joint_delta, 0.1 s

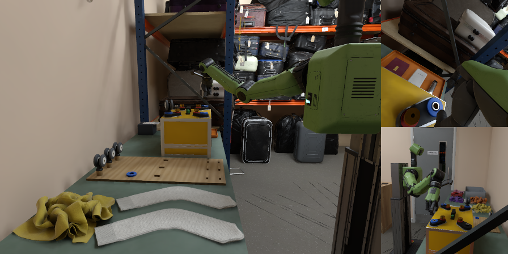R joints 58 57 57 -100 48, 455 -711 263, 1 0 -100, -7 -100 0, 31, tips 16 15 107, 16 79 108, 6 43 74, -10 40 66. Torso joints 674. Base. Camera 446 727 391, 7 -98 -20, -100 -7 0

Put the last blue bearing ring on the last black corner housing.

R526505508490484501t500499501i500501500m500500500r500501499 B500500500
